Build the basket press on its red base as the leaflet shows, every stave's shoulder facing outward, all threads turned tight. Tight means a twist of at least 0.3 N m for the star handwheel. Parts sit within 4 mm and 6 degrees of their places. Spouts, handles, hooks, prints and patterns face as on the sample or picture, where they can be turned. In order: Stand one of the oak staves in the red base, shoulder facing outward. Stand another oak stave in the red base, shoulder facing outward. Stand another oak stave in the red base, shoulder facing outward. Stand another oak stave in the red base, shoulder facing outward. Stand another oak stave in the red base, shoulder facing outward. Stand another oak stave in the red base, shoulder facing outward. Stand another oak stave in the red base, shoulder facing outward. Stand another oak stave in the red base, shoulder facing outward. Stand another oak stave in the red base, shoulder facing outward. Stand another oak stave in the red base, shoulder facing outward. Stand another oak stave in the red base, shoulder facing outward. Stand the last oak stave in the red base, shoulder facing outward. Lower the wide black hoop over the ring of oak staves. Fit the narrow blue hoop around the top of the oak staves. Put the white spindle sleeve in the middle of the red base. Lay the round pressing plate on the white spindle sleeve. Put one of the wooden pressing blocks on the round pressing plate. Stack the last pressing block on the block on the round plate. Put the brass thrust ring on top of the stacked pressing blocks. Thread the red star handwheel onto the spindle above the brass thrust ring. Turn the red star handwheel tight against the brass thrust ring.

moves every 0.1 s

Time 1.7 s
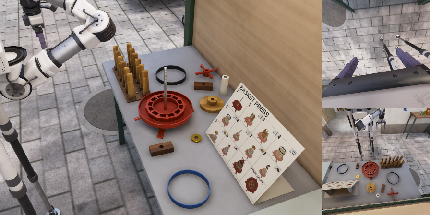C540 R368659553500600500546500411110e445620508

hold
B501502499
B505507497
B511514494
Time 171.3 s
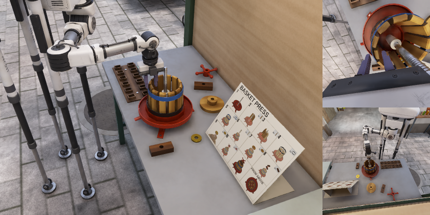C540 R487711539500600500595500532032e402652506

R496506498
R495502498
R495500498
R495500498
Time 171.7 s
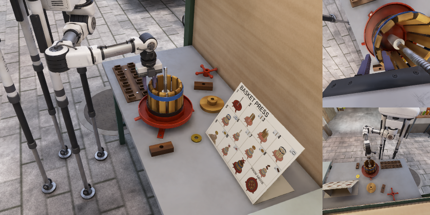C540 R485712538500600500595500532032e400653506

R495500498
R495500499
hold
hold
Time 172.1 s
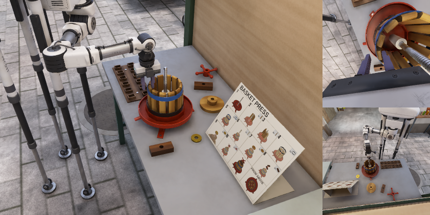C540 R483712538500600500595500532032e398653506

hold
R502497500
R504494501
R503491501e503493500
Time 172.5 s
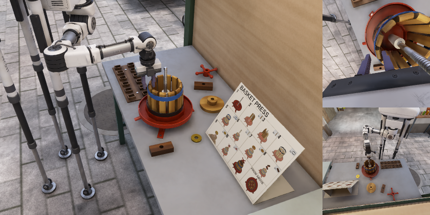C540 R484711538500600500595500532032e399653506

R501490500e502490501
R500493500e499496500
hold
hold
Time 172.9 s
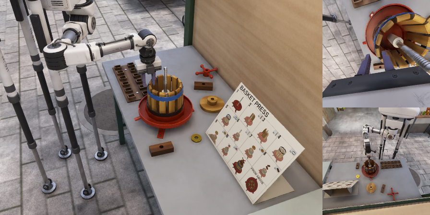C540 R484708538500600500595500532032e399651506

hold
hold
R500493500
R500484500
R500470499e500483502
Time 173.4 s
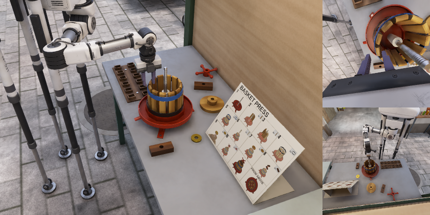C540 R484705538500600500595500532032e399649507

R500457499e500477503
R502448501e504473504
R506446503499501500500e509471505
R512456507498502500500e517474505
